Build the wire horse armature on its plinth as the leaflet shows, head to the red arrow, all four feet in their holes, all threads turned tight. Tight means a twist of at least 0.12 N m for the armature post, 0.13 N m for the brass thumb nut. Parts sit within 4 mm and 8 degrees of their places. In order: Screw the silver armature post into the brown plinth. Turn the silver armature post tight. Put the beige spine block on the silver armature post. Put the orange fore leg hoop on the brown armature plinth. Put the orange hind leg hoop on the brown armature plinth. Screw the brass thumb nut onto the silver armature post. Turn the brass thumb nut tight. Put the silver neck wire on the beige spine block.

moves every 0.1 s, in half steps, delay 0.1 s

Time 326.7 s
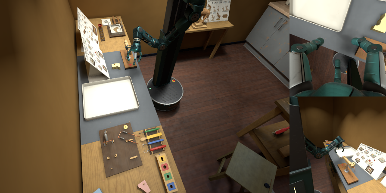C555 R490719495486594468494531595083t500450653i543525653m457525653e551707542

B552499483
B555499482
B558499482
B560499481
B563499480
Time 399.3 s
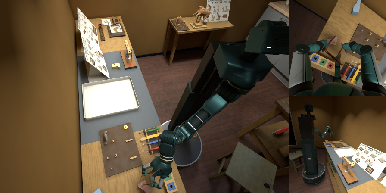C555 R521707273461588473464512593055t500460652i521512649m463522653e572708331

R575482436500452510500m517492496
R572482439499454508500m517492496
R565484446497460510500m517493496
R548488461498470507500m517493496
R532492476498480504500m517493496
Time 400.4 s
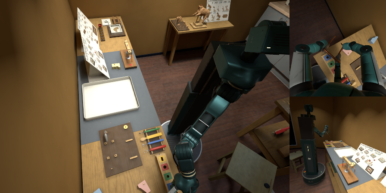C555 R545701252469583453421506562055t500460652i521512649m463522653e577706321

Rm518493496 B495500490
Rm518493496 B492500480
Rm518493496 B489500472
R498498504m518493496 B486500465
Rm518493496 B482501458
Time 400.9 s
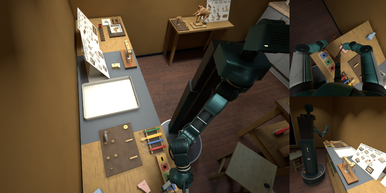C555 R538701259467583455425506566055t500460652i521512649m463522653e574705326

Rm518493496 B479501450
Rm518493496 B477501445
R500498503m518493496 B475501440
Rm518493496 B472502434
Rm518493496 B470502429
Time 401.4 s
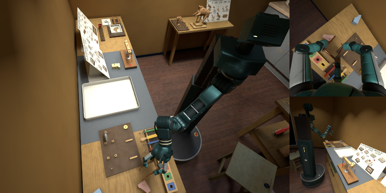C555 R517701289459583462439506579055t500460652i521512649m463522653e565705348

R501498504m518494496 B469502427
Rm518494496 B468502424
Rm518494496 B467503421
Rm518494496 B466503419
Rm518494496 B465503419
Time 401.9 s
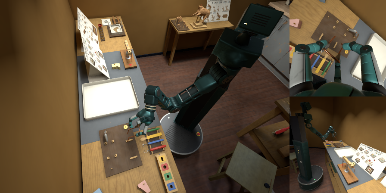C555 R498701334451583474461506592055t500460652i521512649m463522653e559705383

Rm518494496 B465503420
Rm518494496 B466503420
Rm518494496 B467503421
Rm518494496 B468503424
Rm518494496 B469503428
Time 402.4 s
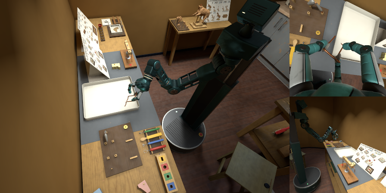C555 R493701400445583492495506600055t500460652i521512649m463522653e565705420

Rm518494496 B470502432
Rm518494496 B472502437
R500500497m518494496 B474502439
Rm518494496 B477502445
Rm518494496 B480502452
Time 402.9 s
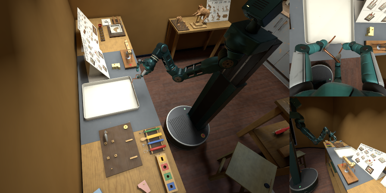C555 R504701448444583507521506598055t500460652i521512649m463522653e579705449

R498500497m518494496 B482501459
Rm518494496 B485501466
Rm518494496 B489501472
R500500497m518494496 B492501478
R498500497m518494496 B495501486
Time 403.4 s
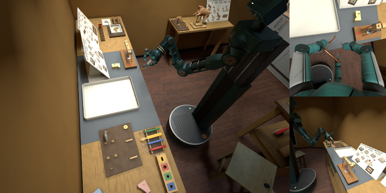C555 R516701474446583515535506593055t500460652i521512649m463522653e591705463

R498500497m518494496 B498501493
Rm519494496 B503501493
Rm519495496 B508501485
Rm519495496 B513501474
Rm519495496 B519500463
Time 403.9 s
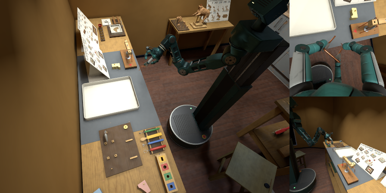C555 R517701479446583517539506592055t500459652i521512649m463522653e591705466

Rm519495496 B524500453
R500502503m519495496 B528499444
Rm519495496 B532498435
R500500503m519495496 B537498428
Rm519495496 B540497424
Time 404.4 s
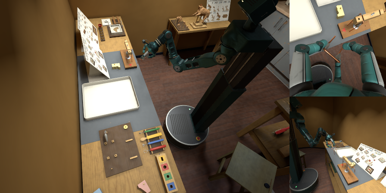C555 R512701501450583526553506584055t500459652i521512649m463522653e583706476

Rm519495496 B542497419
Rm519495496 B544496417
Rm519495496 B545496415
Rm519495496 B545495415
Rm519495496 B545495417
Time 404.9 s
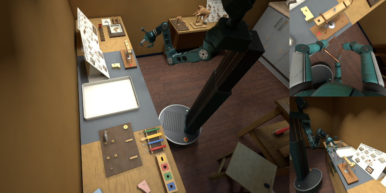C555 R512701540460583539575506566055t500459652i521512649m463522653e573705496

Rm519495496 B545495420
Rm519495496 B543496425
Rm519495496 B540496430
Rm519495496 B537496436
Rm519495496 B533497443
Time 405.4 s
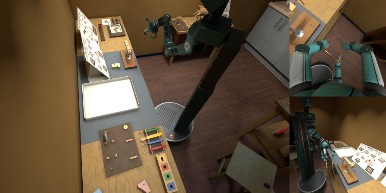C555 R524701580473583549591506540055t500459652i521512649m463522653e570705519

Rm519495496 B529497452
R500498497m519495496 B525498459
Rm519495496 B520498468
Rm519495496 B515498476
R500498497m519495496 B510498485
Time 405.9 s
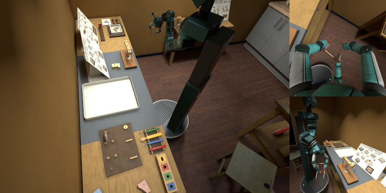C555 R537701602483583553597506522055t500459652i521512649m463522653e571705534

R499498496m519495496 B504498494
Rm519495496
Rm519495495
Rm519496495
Rm519496496
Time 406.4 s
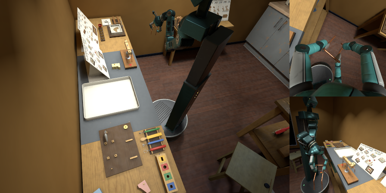C555 R539701605484583554598506520055t500459652i521512649m463522652e570706536

Rm519496496
Rm519496496
Rm519496496
Rm519496496
Rm519496496
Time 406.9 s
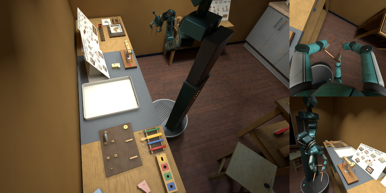C555 R539701605484583554598506520055t500459652i521512649m463521652e571706536

R497500500m519496496 B500500500
R486502498498498501500m519496496
R470504493497494500500m519496496
R443506488494488499500m519496496
R418508484490484500500m519496496
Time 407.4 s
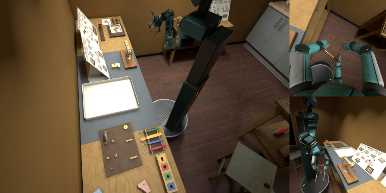C555 R535702604482584552597506523055t500459652i521512649m463521652e569705536

R401510482488484501500m519496496
R394514479489482498500m519496496
R396516478489482498500m519496496
R397514480489482498500m519496496
R396514481489482498500m519496496
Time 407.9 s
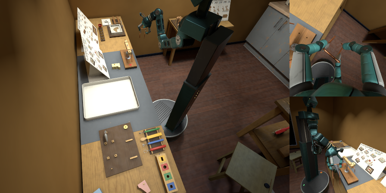C555 R507706598476589539592509538055t500459652i521512649m463521652e556701537

R394516482489484498500m519496496
R395518484489486498500m519496496
R398520484490486497500m519496496
R403522488490486497500m519496496
R413522490492488499500m519496496
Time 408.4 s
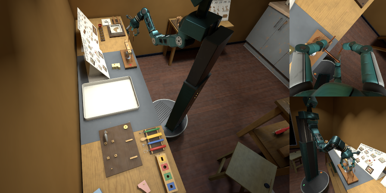C555 R478711593474593525586510550055t500459652i521512649m463521652e540691538

R429522496493492498500m519496496
R446522501494496499500m519496496
R466518505497498500500m519496496
R485514506497500500500t499511498m519496496
R496506505t499511498m519496496
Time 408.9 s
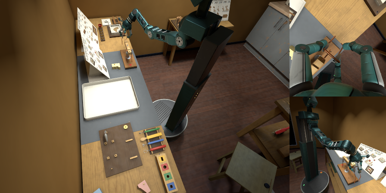C555 R463717592475595518584511554055t500459652i521512649m463521652e530677539

Rt499511498m519496496
Rt499511498m519496496
Rt499511498m519496496
R500500500m519496496
Rm519496495
Rm519496495
Rm519496495
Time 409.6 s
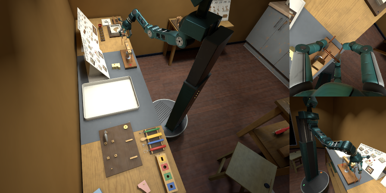C555 R462718593475595517584512553055t500459653i521512649m463521652e530675540

Rm519496496
R502498493m519496496
R505498484m519496496
R509500468m519496496
R512502456500502500500t499512497m519496495
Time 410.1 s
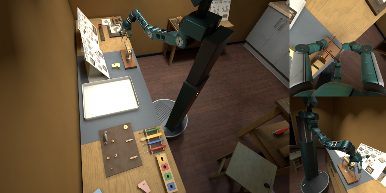C555 R463718592475595518584512553055t500459653i521512649m463521652e530678539

R514506452m518496495
R516510451m518496496
R514514452m518496496
R514516455m519496496
R511518462500500500500m519496496
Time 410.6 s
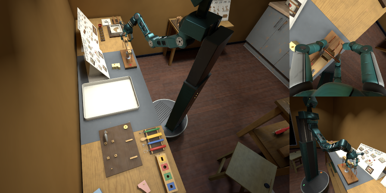C555 R466720579475595518584512552055t500459653i521512649m463521652e533694531

R507520470m519496496
R506522481m519496496
R502520493m519496496
R502514499m519496496
R500510500m519496496
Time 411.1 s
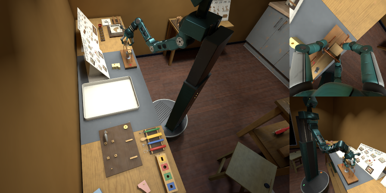C555 R468725572475595518584512552055t500459653i521512649m463521652e536701525

Rm519496496
Rm519496496
Rm519496496
Rm519496496
Rm519496496
R500502500m519496496
R500506500m519496496
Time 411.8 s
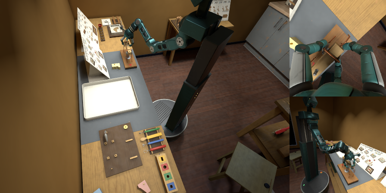C555 R468727572475595518584512552055t500459653i521512649m463521652e536702525

R502510499500498500500m519496496
R502512499m519496496
R500510500500498500500m519496496
R500506500m519496496
Rm519496496
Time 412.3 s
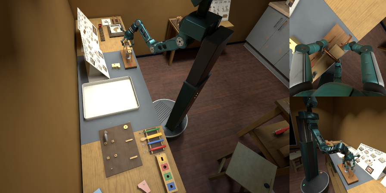C555 R468730572475595518583512554055t500459653i521512649m463521652e537703524

R500500500m519496496
Rm519496496
Rm519496496
Rt500509498m514496497
Rt500504499m506499499
R500498500t500499500m499500500
Rt500499500i501501500
Rt500498500i502501500m499501500
Rt500498500i503502500m499501500
Rt500495500i507504501m496502500
Rt500492500i516509503m492504500
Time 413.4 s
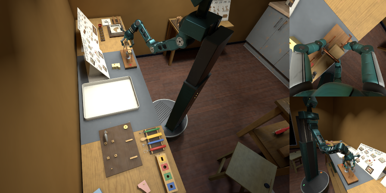C555 R468729572475595518583512554061t500456653i523513649m461523652e537703524

Rt500495500i517510503m494503500
Rt500498500i514508502m498501500
Rt500501500m501499500
Ri504502500m502499500
Rm502499500
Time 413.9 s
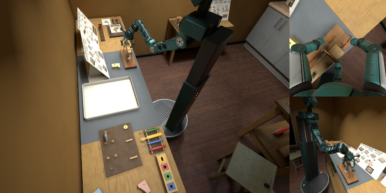C555 R468729572475595518583512554082t500450653i541524652m456525652e537703524

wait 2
R500488500t500505500i496497500m504498500
R500470500t500511500i491495500m509495500
R500448497t500512500i490494500m510494500
R501432492501500502500t500512500i490494500m510494500
R502428473505496506500t500501500i499500500m501499500
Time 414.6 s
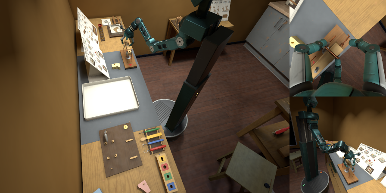C555 R468723572475595518583512554066t500460653i535520652m463521653e535701526

R503440450507492510500t500508498i491495498m509495498
R505462424510488510500t500503500i499499500m502499500
R506480405512486513500t500505500i497498500m504498500
R506496395512484516500t500501500i499499500m502499500
R508504391512480516500t500508498i489494497m511494497
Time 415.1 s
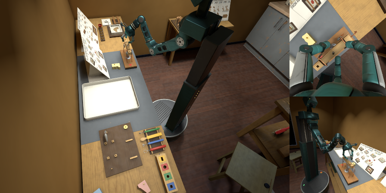C555 R469709556464590523577515561049t500468652i529516652m471517652e536706519

R508510391518470517500t500501500i499500500m501500500
R508514391525460516500t500506498i494496498m507496498
R508518394538446517500t500496501i504503502m496502502
R506520395552432519500
R508520397562426519500
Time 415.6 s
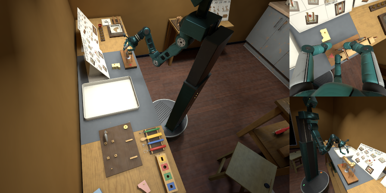C555 R471711526442577527550508586037t500473651i523513651m477513651e545721501

R509520398566426518500
R507520400570428517500
R507520400572430516500
R508522397574434515500
R506522398576436515500
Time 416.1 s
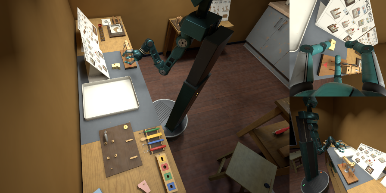C555 R472716498414549517489451586045t500469652i527515652m473516653e559729484

R506522401574440515500
R506520405571444514500
R507520410568448511500
R506520411566452511500
R504520412566452511500
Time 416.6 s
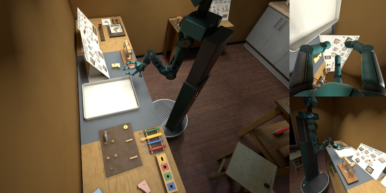C555 R474722470405532494467408520045t500469652i527515652m473516653e571731475

R504520412567452510500
R506520411567452510500
R505520406569450508500
R504520402573446508500
R504520399576442508500
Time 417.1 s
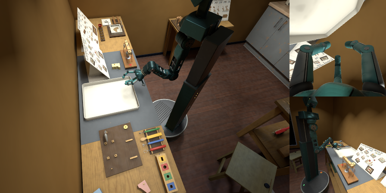C555 R475727447410534473481413454045t500469652i527515652m473516653e573731473

R503522398578438507500
R502522396578436504500
R503522398577434502500
R504522399574430502500
R504520399572426499500
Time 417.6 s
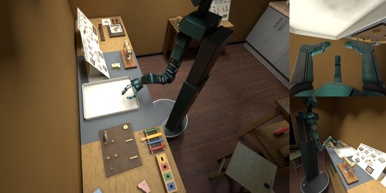C555 R477734415431558457534474410046t500469652i527515652m473516653e564729462

R503520400569426496500
R502522403565424494500
R502522403563420490500
R502520406558420487500
R502518409551422484500
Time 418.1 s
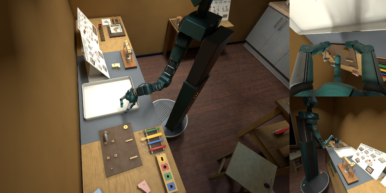C555 R478741388464587468587519455046t500469652i527515652m473516653e553722445

R502516419542428483500
R502516429536436481500
R503514440528444481500
R503510450522454483500
R501508464514468489500
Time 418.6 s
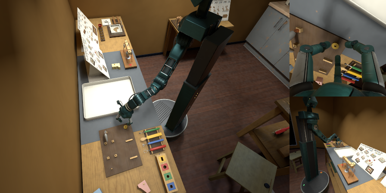C555 R479746368491599491598510520046t500469652i527515652m473516653e540705426

R500504480508482494500
R501502492502492496500
hold
hold
R498500501500500500500
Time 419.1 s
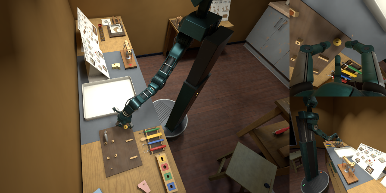C555 R480747361500600500591500541046t500469652i527515652m473516653e536697420

hold
R500500500
hold
hold
R500508500
R500520500t500502500i498499500m503498500
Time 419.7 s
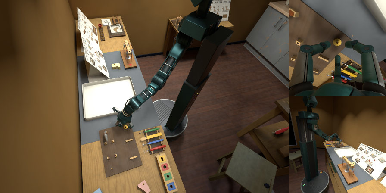C555 R480747361500600501591500541046t500469652i527515652m473516653e536697420

R500534500t500501500m502499499
R500542500t500505499i494496498m507496498
R500540500t500503500i497499500m502499500
R500532500t500502499i497498499m503498499
R500522500t500500501i501500501m499500501
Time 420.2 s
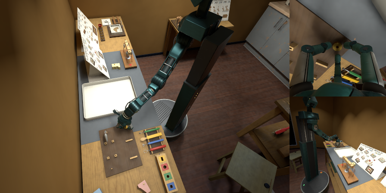C555 R480756361500600501591499541036t500473652i523513651m478513651e536697421

R498512501498500501500t500501500i498499500m502499500
Rt500505499i494497498m506497498
R500502500t500501500i499500500m501500500
Rt500499501i502501501m498501501
Rt500502501i499499501m501499501
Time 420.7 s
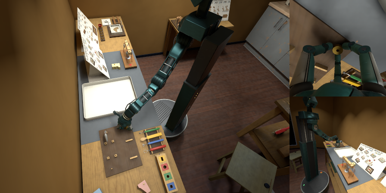C555 R480759361500600500591500541029t500476651i519511651m481511651e536697421

Ri498499501
Rt500505500i496498500m504498500
Rt500505500i496498500m503498500
Rt500505500i496498500m503498500
Rt500502499i498499499m502499499
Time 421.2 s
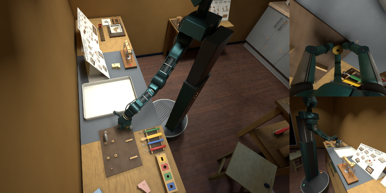C555 R480759361500600500591500541027t500478653i519511652m481511652e536697421

Rt500505498i493496497m506496497
Rt500508496i489494495m510494495
Ri489494494m510494495
Rt500508496
hold
Ri490494495
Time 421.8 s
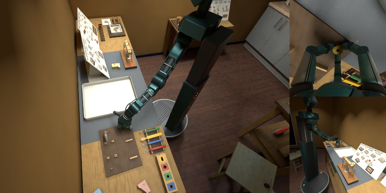C555 R480759361500600500591500541024t500480652i518510652m483510652e536697421

hold
R501496502
R501490502
R500480500
R500472500
R500470500
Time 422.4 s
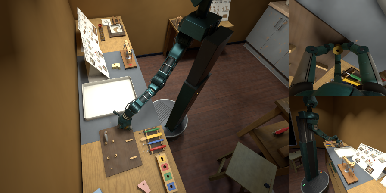C555 R480757361500600500591500541024t500480652i518510652m483510652e536697421

R500478500
R500486500
hold
hold
hold
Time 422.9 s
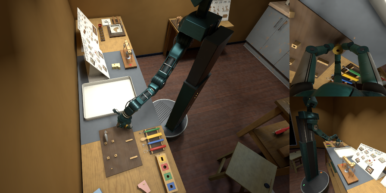C555 R480753361500600500591500541024t500480652i518510652m483510652e536697421

R500496500
R500488500e499488498
R500478500e500476500
R500466500e500464500
R501458502e500458500
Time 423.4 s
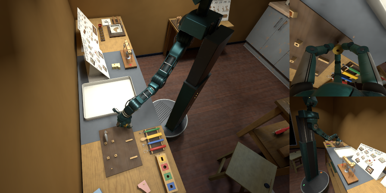C555 R480749361500600500591500541024t500480652i518510652m483510652e536695421

R501450502e500456500
R500446500e499456498
R500452500e499458498
R500458500e499458498
R500460500e500458500
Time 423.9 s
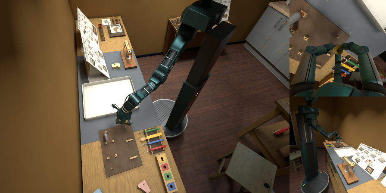C555 R480736361500600500591500541024t500480652i518510652m483510652e536683421

R500458500e500458500
R501456502e500458500
R501456502e500456500
R500456500e499456498
R500456500e499458498
